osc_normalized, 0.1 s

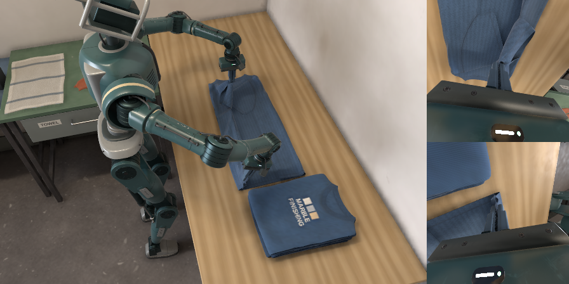R 421 -314 858, -42 0 -91, -91 1 42, 3. L 494 169 953, 0 1 -100, -100 0 0, 2. Base. Camera 129 -1148 2114, 13 64 -76, 97 -23 -3

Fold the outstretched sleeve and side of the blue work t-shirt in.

[0.012, 0.000, -0.002, 0.000, 0.012, 0.006, 1.00, 0.040, 0.001, -0.017, -0.007, 0.001, 0.001, 0.97, 0.000, 0.000, 0.000]
